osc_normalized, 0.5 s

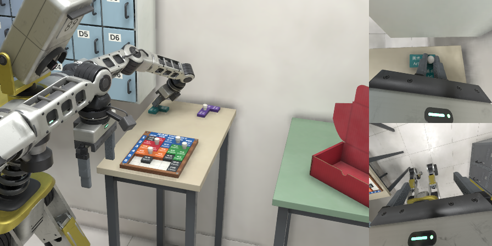R 303 -158 1110, 0 0 -100, 0 -100 0, 110. L 107 776 832, -62 17 -76, 26 97 0, 16. Base. Camera 747 -1018 1709, -25 86 -45, 96 29 2

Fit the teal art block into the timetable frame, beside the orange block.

[0.000, 0.000, 0.000, 0.000, 0.000, 0.000, -1.00, 0.077, -0.175, 0.296, 0.000, -0.002, -0.200, 1.00, 0.000, 0.000, 0.000]
